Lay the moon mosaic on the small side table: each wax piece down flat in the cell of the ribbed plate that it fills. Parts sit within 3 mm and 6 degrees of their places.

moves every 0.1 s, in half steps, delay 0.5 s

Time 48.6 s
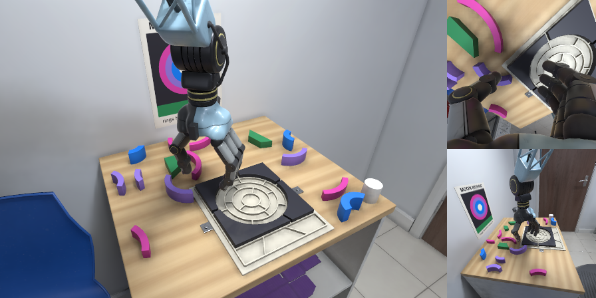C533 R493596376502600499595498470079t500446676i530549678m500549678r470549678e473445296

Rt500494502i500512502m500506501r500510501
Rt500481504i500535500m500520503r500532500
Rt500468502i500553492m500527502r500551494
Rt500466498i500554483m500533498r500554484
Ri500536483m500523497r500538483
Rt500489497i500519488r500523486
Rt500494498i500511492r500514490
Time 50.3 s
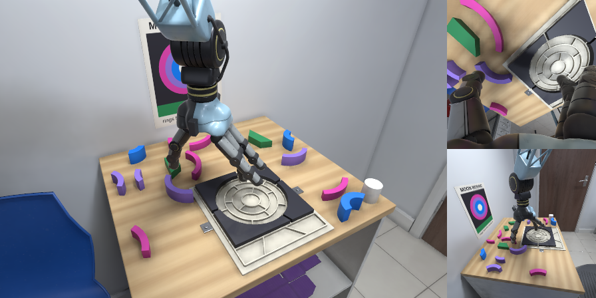C533 R493595376502600499595498470151t500412676i530621660m500586679r470624658e473445295

R484500515502488501500t500507500m500490500
R486498516501488503500t500508500m500489500
R485498518499488502500t500509500m500489500
R485498518500486500500t500509500m500489500
R482500515500486500500t500509500m500489496
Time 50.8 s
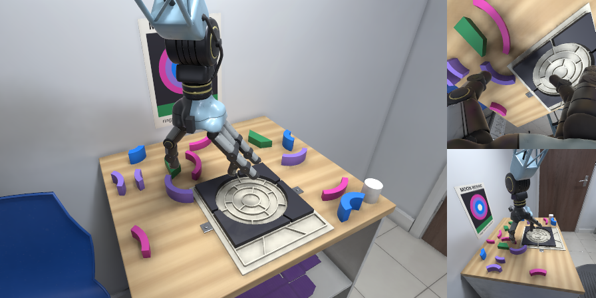C533 R490595379502600499598498479118t500426676i530621660m500568678r470624658e473446297

R482500515502486501500t500508500m500488491
R485500518502488501500t500509500m500489486
R486500516500488500500t500509500m500495493
R484500515500486500500t500509498m500496493e497510507
R486500516500486500500t500510493m500497494e498510506
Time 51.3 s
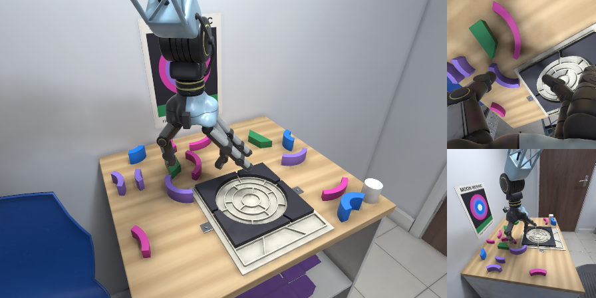C533 R486595384502600499600498491092t500437676i530621660m500552678r470624658e473447299

R485500518501486503500t500511488e499508508
R485500518501488503500t500511484e501506509
R483498517500488500500t500507494i500503497m500498499e501506509
R482498515500486500500t500502503i500501499m500494498r500498502e502506507
R482500515500486500500t500497502i500504497m500501500r500501499
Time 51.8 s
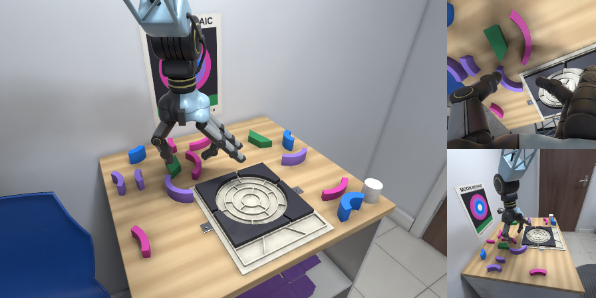C533 R481595388502600499600498503065t500449676i530621660m500537665r470624658e473449301

R484500515500486500500t500500495m500502501r500501499
R486500516500488500500
R485500518501488503500t500501496
R485500518501486503500
R485500518500486500500
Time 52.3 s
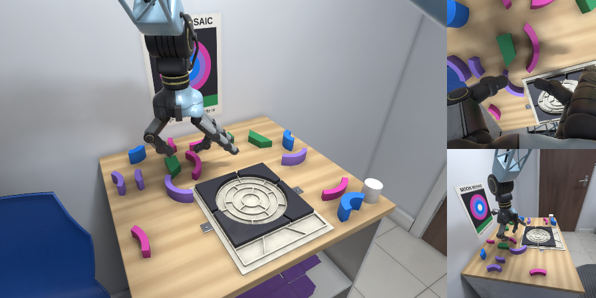C533 R477595392501600500599499516046t500463663i530620661m500532659r470624658e473451303

R484500515500486500500
R482500515500488500500
R484500515501488503500
R486502514501488503500
R491508514500490500500
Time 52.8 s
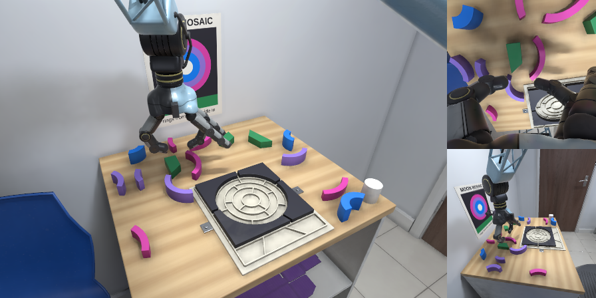C533 R473595397500600500596500528047t500463658i530625657m500534660r470623658e473453306

R492518510500494500500
R493524506500496500500
R497522503
R500516500
R501510498
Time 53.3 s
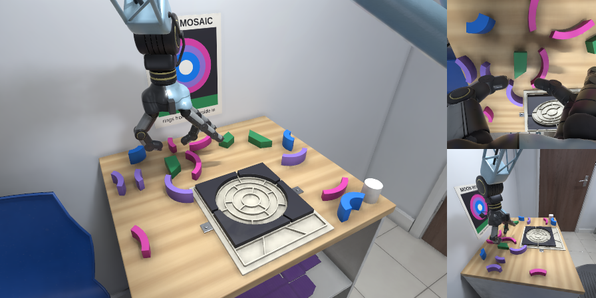C533 R468595401500600500592500539048t500463658i530625657m500534660r470623658e474455308

hold
hold
R500500500
hold
hold
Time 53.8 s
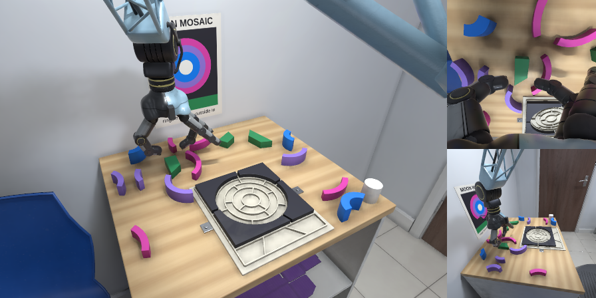C533 R467600403500600500591500542048t500463658i530625657m500534660r470623658e473459311

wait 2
R502508501t500503500m500496500
R502518501t500504500m500495500
R504528501m500495500
R502530501497500501500m500495500
R502530501t500505500m500495500
R499528502500500500500t500506500m500495500
R500522500m500495500
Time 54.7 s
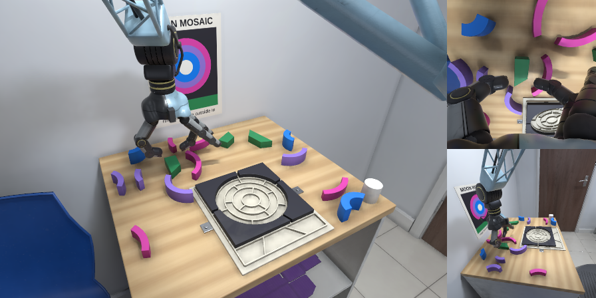C533 R467602402500600500591500542045t500464658i530625657m500532660r470623658e473460311

R500512500t500504500m500495500
R500506500t500503500m500495500e494508498
R500502500t500499500m500499500
Rt500500498i500497502m500497498r500499500
Ri500493506m500496498r500497503
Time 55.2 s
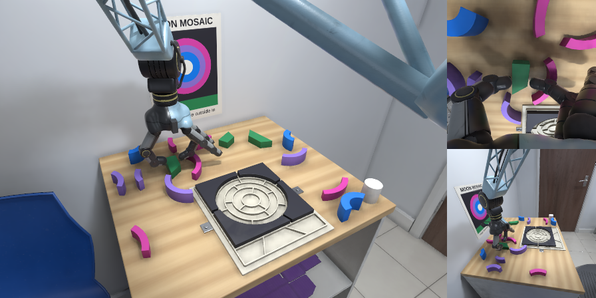C533 R467609403500600499591500542031t500471658i530625657m500525660r470623658e473465314

Rt500502499i500493506m500495498r500496504
Ri500493506m500496499r500497502
Ri500492506r500497502
R500496500r500499501
R500488500
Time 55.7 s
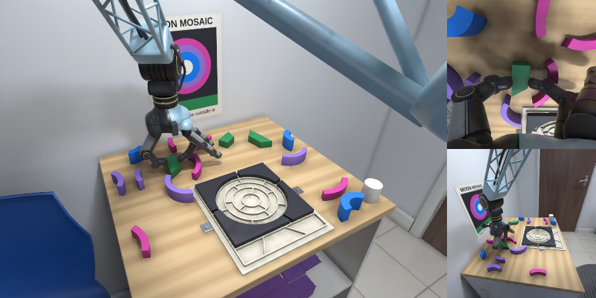C533 R468610403500600499591500542027t500472658i530623658m500522660r470621660e472466314

R500472500t500503499i500497502r500503498
R503456499
R508452495500504500500i500497502m500496499
R517460489500508500500
R536476477500520500500
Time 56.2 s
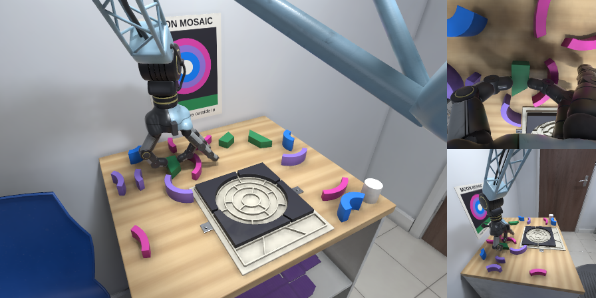C533 R467610403500600499591500542026t500472658i530612667m500521660r470613667e472466314

R556488463500530500500
R578496450500542500500
R593500441498548499500e508464478
R601500435498552499500e510464478
R602500433500554500500e515464482
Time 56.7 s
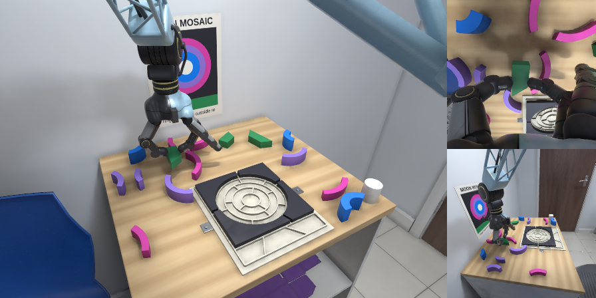C533 R470600401500600500592500538026t500472658i530609669m500521661r470616665e474459311

R604500432500556500500e520466486
R604500432498556499500e521470491
R604500434498554499500e523472496
R604500434498554499500e523474500
R604500432499554497500
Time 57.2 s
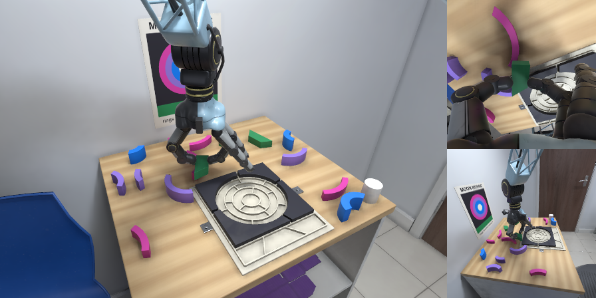C533 R492599386499600500600501497026t500472658i530609669m500521661r470616665e477449306

R602500433499554497500
R603500436498554499500
R600502437498552499500
R587502445498544499500e528490517
R568502455499534497500e520496516
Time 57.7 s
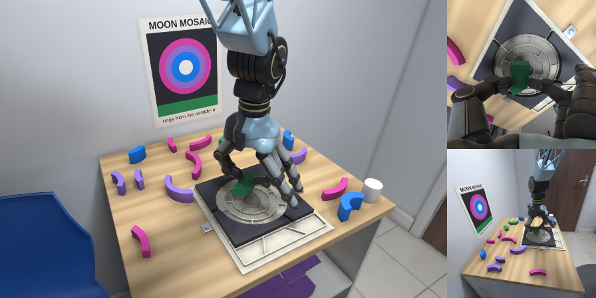C533 R519599368499600500586501449026t500472658i530609669m500521661r470616665e484440304

R545504472499524497500e512500513
R525508484500514500500e506506513
R511512493e500512513
R503514499e498512512
R500512500499500497500e497508507
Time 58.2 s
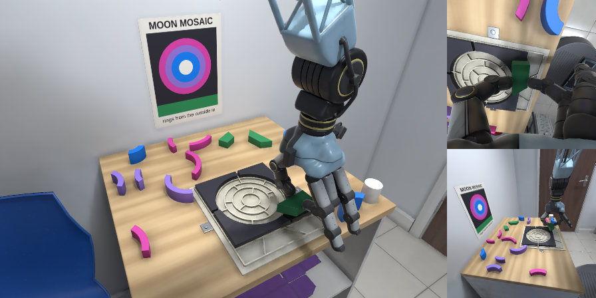C533 R544600352499600500555500416026t500472658i530609669m500521661r470616665e493435308

R500506500i500499500m500495497e499506504
R500502500e499502502
Re499502502
hold
hold
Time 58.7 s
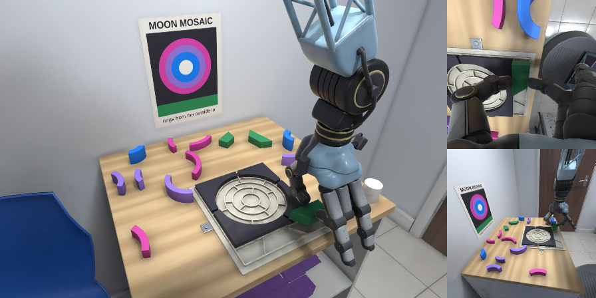C533 R548602349500600500547500412026t500472658i530609669m500521661r470616665e495436312

hold
hold
hold
hold
hold
hold
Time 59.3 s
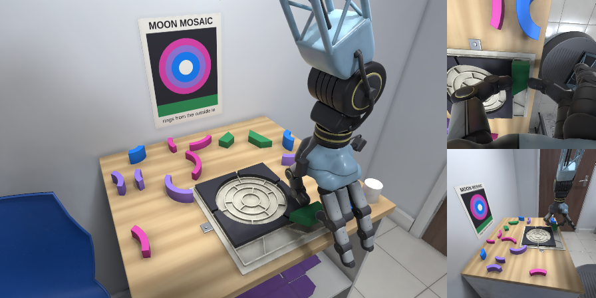C533 R549603349500600500547500412026t500472658i530608669m500521660r470616665e495437312

R499500497
R499506497499500497500
R499512497498500495500
R499516497
R499514497
R501512498
R500510500
R500508500
R500506500
R500504500
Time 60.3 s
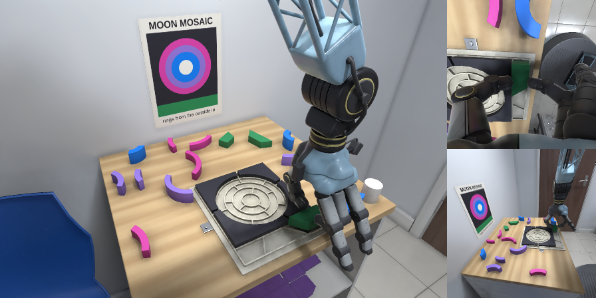C533 R548605348503600499547498412026t500472658i530608669m500521660r470616665e493439313

hold
R500502500
hold
hold
R500500500t500502500m500496499
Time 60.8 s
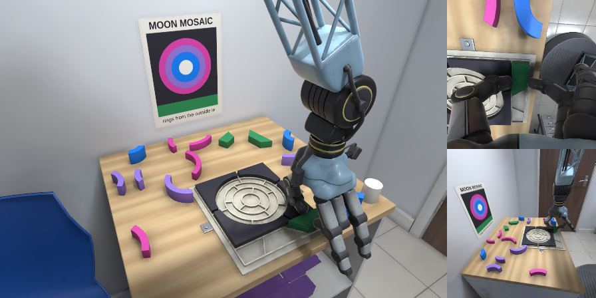C533 R548608348503600499547498412026t500472658i530608669m500521660r470616665e493441315

Rt500501500m500499500
Rt500499500m500501500
R500498500
R500494500t500498500m500502500
R500488500t500497500i500506497m500505500r500503498
R498476499500498500500t500496500i500511493m500507500r500506495e493488478
R494466498500496500500t500497500i500512491m500506500r500506495e492480469
R480468497500488500500t500499500i500509492e491476462
R459478495500478500500i500507494r500505496e489476460
R432488494500462500500e481480453
R408496489500448500500r500503497
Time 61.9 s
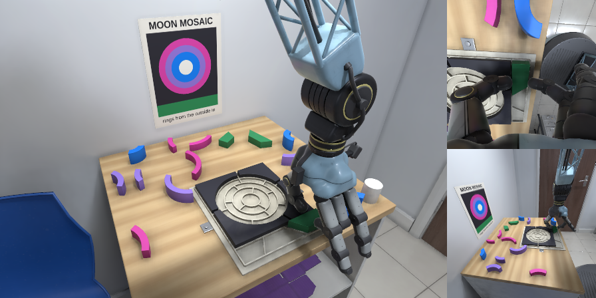C533 R548607348503600499547498412028t500471658i530608669m500522660r470616665e493440314

R391500489500440500500
R381500488500434500500r500503497
R379500487499432502500
R380498485499432502500r500504496e474492450
R379498487499432502500e471496451
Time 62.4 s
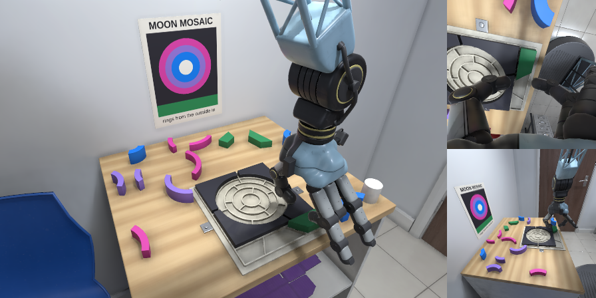C533 R540600347503600499561498421038t500468658i530624657m500529660r470622659e490434304

R377500486499432502500e474500454
R379500487499434502500r500504496e479502460
R382500486499434502500r500503497e479504464
R383498486499436502500e479506471
R390500487499438502500e479508475
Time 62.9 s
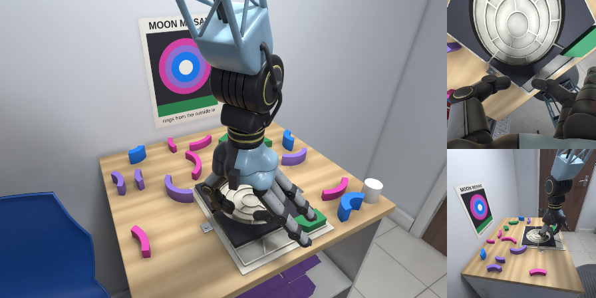C533 R513600344502600500593498463038t500468658i530624657m500529660r470622660e483431289

R409500492499450502500e483508483
R433502492499462502500e488508491
R461502496499478502500r500503497e494504498
R482500497499490502500e500502500
R494500500e503500503
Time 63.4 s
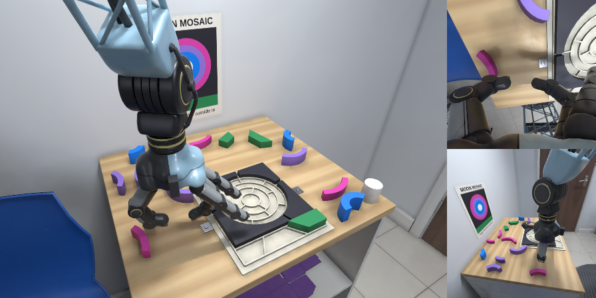C533 R478600341501600500595499530038t500468658i530624657m500529660r470621660e475433278

Rr500503497e503498503
hold
hold
Rr500503497
hold
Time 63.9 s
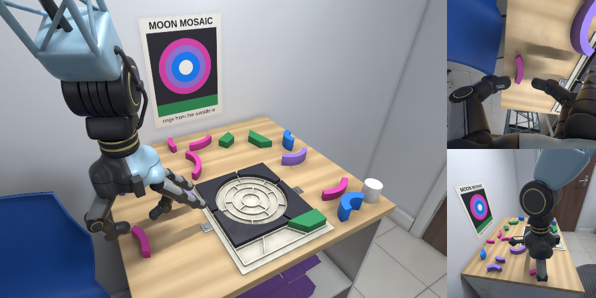C533 R462600339501600500582499558038t500468658i530624657m500529660r470620661e472435275

Rr500503497
Rr500503497
Rr500503497
hold
Rt500502500m500498500r500509492
R500504500t500506500m500495500r500509492
R502512501m500495500
R502520501m500495500
